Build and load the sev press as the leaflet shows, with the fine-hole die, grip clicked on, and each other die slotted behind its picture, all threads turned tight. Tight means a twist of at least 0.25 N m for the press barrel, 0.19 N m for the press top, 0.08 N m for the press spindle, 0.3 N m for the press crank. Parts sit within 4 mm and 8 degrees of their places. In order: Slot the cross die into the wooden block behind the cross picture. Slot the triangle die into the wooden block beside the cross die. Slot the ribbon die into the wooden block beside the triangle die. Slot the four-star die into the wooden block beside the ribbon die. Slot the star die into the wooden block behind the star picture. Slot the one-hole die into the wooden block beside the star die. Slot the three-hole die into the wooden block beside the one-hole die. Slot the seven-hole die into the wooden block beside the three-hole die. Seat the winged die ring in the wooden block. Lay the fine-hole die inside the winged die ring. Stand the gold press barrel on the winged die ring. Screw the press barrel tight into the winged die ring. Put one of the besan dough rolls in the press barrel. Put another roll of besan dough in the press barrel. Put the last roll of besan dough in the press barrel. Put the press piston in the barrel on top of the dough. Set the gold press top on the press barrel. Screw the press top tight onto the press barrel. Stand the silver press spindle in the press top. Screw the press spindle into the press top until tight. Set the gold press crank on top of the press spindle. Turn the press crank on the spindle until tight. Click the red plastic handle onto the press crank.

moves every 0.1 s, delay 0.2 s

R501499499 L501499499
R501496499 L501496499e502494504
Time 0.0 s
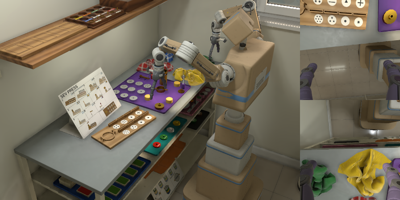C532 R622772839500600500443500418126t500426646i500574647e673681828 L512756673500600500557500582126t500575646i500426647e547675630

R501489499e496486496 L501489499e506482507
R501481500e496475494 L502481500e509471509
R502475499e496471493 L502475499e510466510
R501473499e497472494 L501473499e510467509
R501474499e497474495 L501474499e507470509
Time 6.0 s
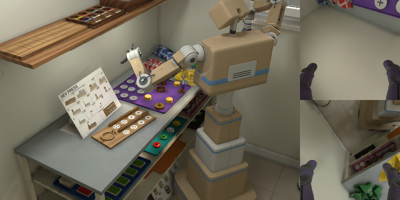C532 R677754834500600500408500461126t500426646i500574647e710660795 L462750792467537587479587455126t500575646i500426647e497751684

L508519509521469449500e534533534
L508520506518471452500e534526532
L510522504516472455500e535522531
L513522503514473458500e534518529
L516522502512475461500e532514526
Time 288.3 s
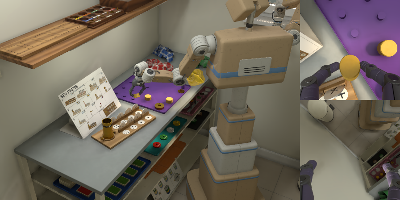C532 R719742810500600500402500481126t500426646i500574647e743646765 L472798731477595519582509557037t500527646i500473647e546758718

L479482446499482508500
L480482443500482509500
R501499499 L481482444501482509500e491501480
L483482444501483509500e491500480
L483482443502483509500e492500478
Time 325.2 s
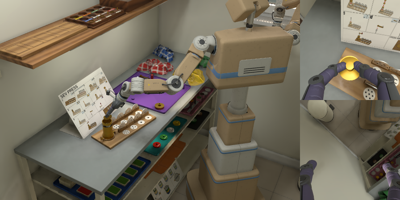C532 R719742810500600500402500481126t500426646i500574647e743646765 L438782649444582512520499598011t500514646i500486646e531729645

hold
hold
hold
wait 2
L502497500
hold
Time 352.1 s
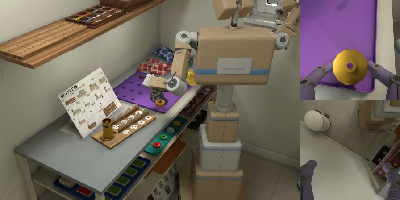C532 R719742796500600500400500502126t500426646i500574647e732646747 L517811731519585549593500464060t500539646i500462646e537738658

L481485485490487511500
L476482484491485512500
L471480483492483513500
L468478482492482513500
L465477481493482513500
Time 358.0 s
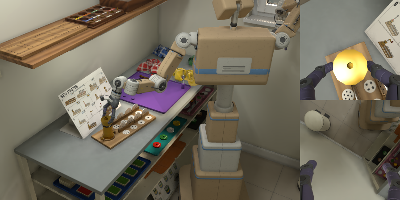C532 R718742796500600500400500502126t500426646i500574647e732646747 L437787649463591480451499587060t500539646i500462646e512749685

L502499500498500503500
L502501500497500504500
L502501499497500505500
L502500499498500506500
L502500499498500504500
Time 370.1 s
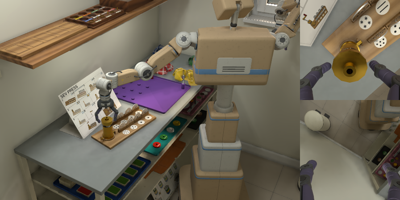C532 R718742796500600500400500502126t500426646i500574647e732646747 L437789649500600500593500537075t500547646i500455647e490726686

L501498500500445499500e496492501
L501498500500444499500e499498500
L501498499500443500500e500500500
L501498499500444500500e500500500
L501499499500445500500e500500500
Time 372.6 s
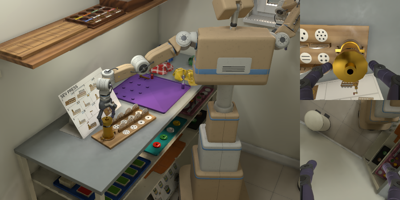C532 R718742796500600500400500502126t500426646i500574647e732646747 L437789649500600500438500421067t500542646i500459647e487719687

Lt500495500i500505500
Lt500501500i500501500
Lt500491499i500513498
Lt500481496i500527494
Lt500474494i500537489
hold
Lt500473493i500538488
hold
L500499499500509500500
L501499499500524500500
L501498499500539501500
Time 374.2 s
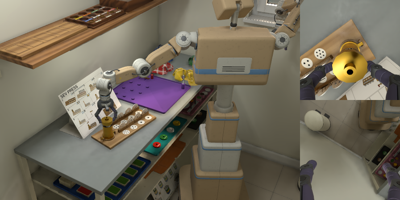C532 R718742796500600500400500502126t500426646i500574647e732646747 L437789649501600500400501493059t500538646i500462646e490726686

L502499499500556501500
L502499499500556501500
L502499499500555500500
L502499499501555500500
L502499499501555501500
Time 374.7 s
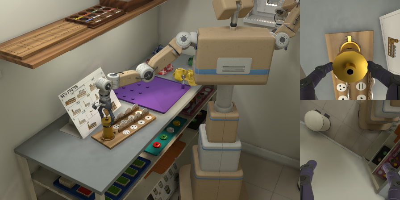C532 R718742796500600500400500502126t500426646i500574647e732646747 L437789649500600500443501582059t500538646i500462646e494732684

L502499499501555501500
L502499499501555500500
L502499499501554500500
L501499499501556500500e501492491
L502499498501556500500
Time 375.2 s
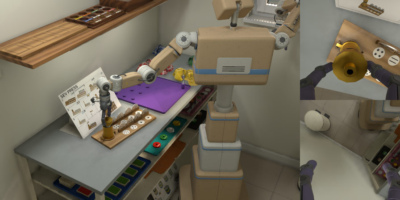C532 R718742796500600500400500502126t500426646i500574647e732646747 L437789649501600500541500591059t500538646i500462646e496732682

L502498498501556501500
L501499499501554501500e499487489
L501499499501556500500
L501499499501555500500e498490494
L501499498501555500500e500498499
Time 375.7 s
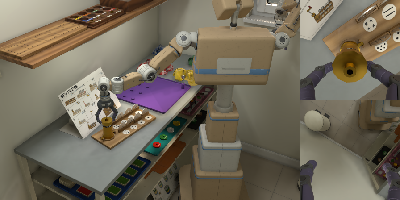C532 R718742796500600500400500502126t500426646i500574647e732646747 L437789649500600500599500510059t500538646i500462646e495726677

L501498499500555500500e500500500
L501499499500556500500e500499499
L501499499500556500500e500499499
L501498499500555500500e500499500
L501499499500556500500e500499500
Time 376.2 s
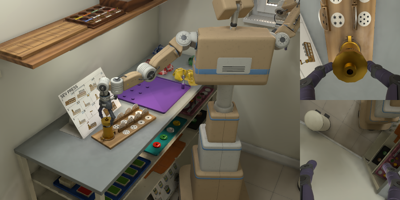C532 R718742796500600500400500502126t500426646i500574647e732646747 L437790649500600500560500420059t500538646i500462646e495726677

L501499499500555500500e500499500
L501498499500555500500e500499500
L501499499500555501500e500501500
L501499499500557501500e500500499
L501498499500550500500e500500500
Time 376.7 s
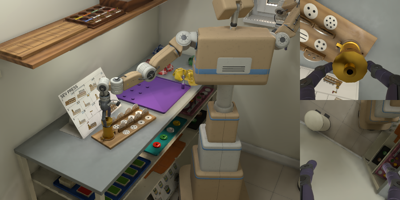C532 R718742796500600500400500502126t500426646i500574647e732646747 L437790649500600500452500412059t500538646i500462646e495725677

L501499500500542500500
L501499500500529501500e500500500
L501498500500514501500
hold
hold
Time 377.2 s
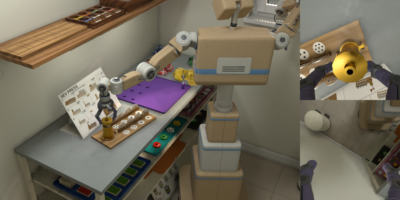C532 R718742796500600500400500502126t500426646i500574647e732646747 L437790649500600500409500458059t500538646i500462646e495725676

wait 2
Lt500487498i500520496
Lt500501500i500501500
Lt500502500i500498500
Lt500504500i500496500
Lt500506500i500493500
L501499499
Lt500503500i500497500
hold
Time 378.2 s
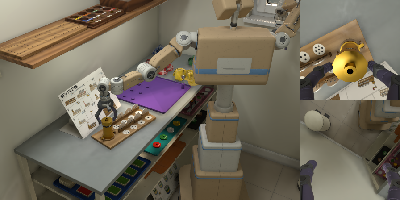C532 R718742796500600500400500502126t500426646i500574647e732646747 L437790649500600500409500458074t500546646i500455647e495725676

L501498499500491500500
L501498499500476500500
L501499500500461500500
L501499500500451499500
L501499500500446499500
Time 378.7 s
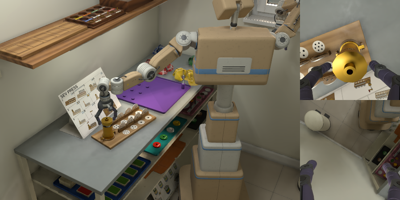C532 R718742796500600500400500502126t500426646i500574647e732646747 L437790649500600500422500438075t500546646i500455647e496727678

L501498499500445500500
L501498499500445500500
L501499500500445500500
L501499500499444500500
L501498499499445499500
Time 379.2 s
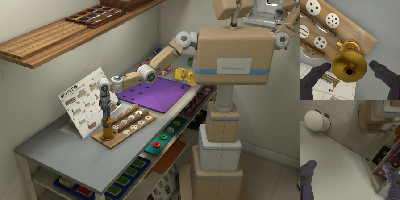C532 R718742796500600500400500502126t500426646i500574647e732646747 L437790649500600501522501402075t500546646i500455647e496732682

L501498500500445499500
L500498500500444500500
L501499499500444500500
L501499499500444500500
L501498499500444500500
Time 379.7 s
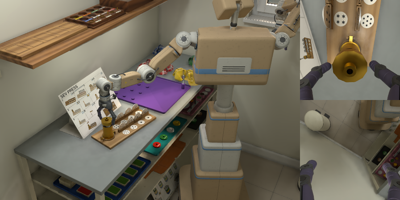C532 R718742796500600500400500502126t500426646i500574647e732646747 L437790649500600500592500460075t500546646i500455647e494731684

L501498499500444500500e489486504
L501499499500443499500
L501498500500445499500
L501498500500444499500e494490502
L502498499499445499500e498497501
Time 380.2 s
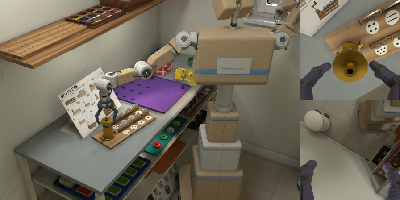C532 R718742796500600500400500502126t500426646i500574647e732646747 L437790649500600501574500567075t500546646i500455647e489724686

L501498499499444500500e499500501
L501498500500444500500e499499501
L501499500500443500500e500500500
L501499499500444500500e500500500
L501499499500443500500e501501500
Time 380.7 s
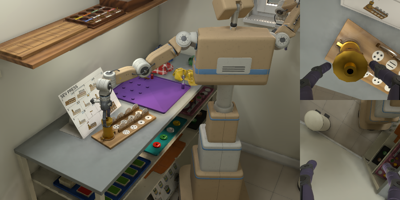C532 R718742796500600500400500502126t500426646i500574647e732646747 L437790649500600500480500598075t500546646i500455647e488723687

L501498499500444500500e501501500
L501498499500445500500e500500500
L501499499500443500500e500500500
L501499500500443500500e500500500
L501499500500445500500e499499501
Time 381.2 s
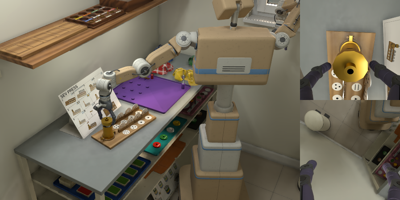C532 R718742796500600500400500502126t500426646i500574647e732646747 L437790649500600500409500541075t500546646i500455647e489723686

L501498499500443500500e499499500
L501498499500444500500e498497500
L501498499500449500500
L501499500500457500500
L501498499500472500500
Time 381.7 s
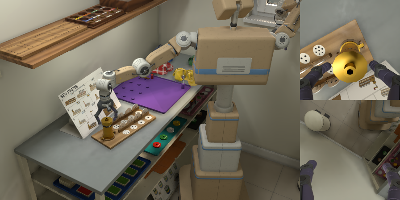C532 R718742796500600500400500502126t500426646i500574647e732646747 L437790649500600500419500442075t500546646i500455647e488722687

L501498499500487500500
hold
hold
Lt500495500i500505500
hold
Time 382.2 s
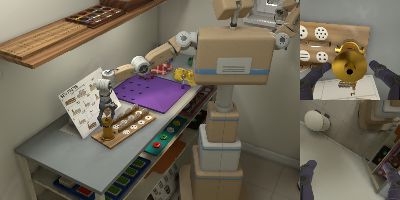C532 R718742796500600500400500502126t500426646i500574647e732646747 L437790649500600500443500418075t500546646i500455647e487720687

Lt500495500i500505500
Lt500495500i500505500
Lt500495500i500505500
Lt500499500i500501500
Lt500491499i500515498
Lt500481497i500528494
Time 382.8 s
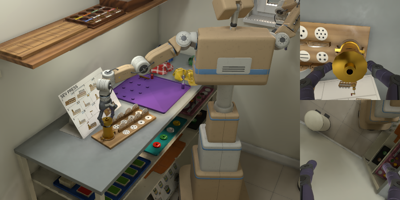C532 R718742796500600500400500502126t500426646i500574647e732646747 L437790649500600500442500418061t500539646i500461647e487720687

Lt500474494i500538489
Lt500475494
L502499500500503500500t500474493i500538488
L502498500500517500500t500474493
L502498500500533500500
L502499500500546500500
L502499500500553500500
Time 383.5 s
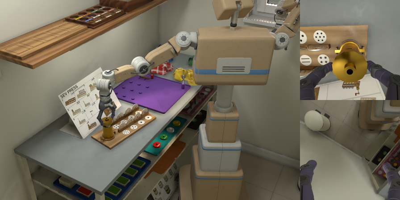C532 R718742796500600500400500502126t500426646i500574647e732646747 L437790649500600500419500441060t500538646i500462646e488722687

L502498500500558500500
L502499499501559500500
L502499499501558500500
L502498500500559500500
L502498499500559501500
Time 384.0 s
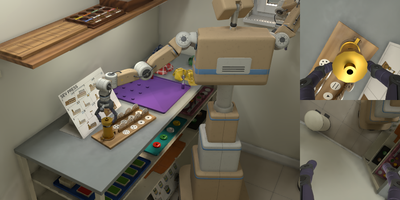C532 R718742796500600500400500502126t500426646i500574647e732646747 L437790649500600500405500531060t500538646i500462646e492729685

L502499499501558500500
L502499499501557500500
L502498499500557501500
L502498499500557501500
L502498499500558500500
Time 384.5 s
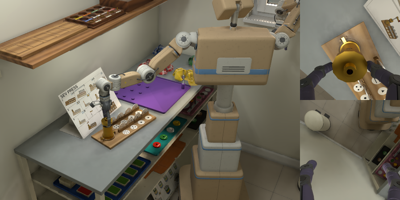C532 R718742796500600500400500502126t500426646i500574647e732646747 L437790650500600500493500600060t500538646i500462646e495733684

L502499499501558500500e501493491
L502499498501557500500
L502498498500557500500
L502498499500558500500
L501499499501559500500
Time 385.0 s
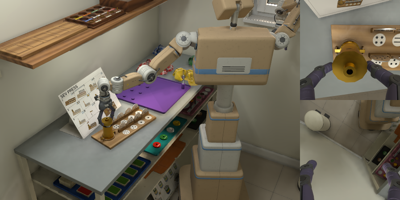C532 R718742796500600500400500502126t500426646i500574647e732646747 L437790649500600499577500563060t500538646i500462646e496730680

L501498499501558500500
L501498499501558500500
L501498499501558500500e499492495
L501498499501558500500e500499500
L501498499500555501500e500500500
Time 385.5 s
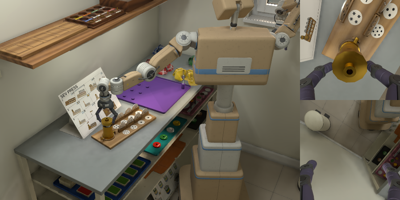C532 R718742796500600500400500502126t500426646i500574647e732646747 L437790649500600500587500451060t500538646i500461646e495724676

L501498500500547501500e500499499
L501498500500538500500e500499499
L501498499500522500500
hold
hold
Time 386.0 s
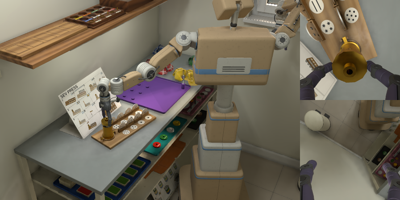C532 R718742796500600500400500502126t500426646i500574647e732646747 L437790649500600500540500408060t500538646i500461646e495724676

hold
L500498499500500500500t500480496i500530493
L500498499500499500500t500493499i500511499
Lt500501500i500499500
Lt500503500i500497500
Lt500505500i500496500
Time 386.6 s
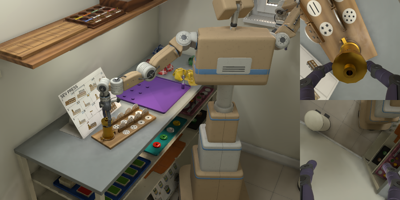C532 R718742796500600500400500502126t500426646i500574647e732646747 L438790649500600500541500409062t500539646i500460647e495724676

Lt500507500i500494500
Li500496500
L501498499t500502500i500498500e501504502
L501492499e502513509
L501486500e501513510
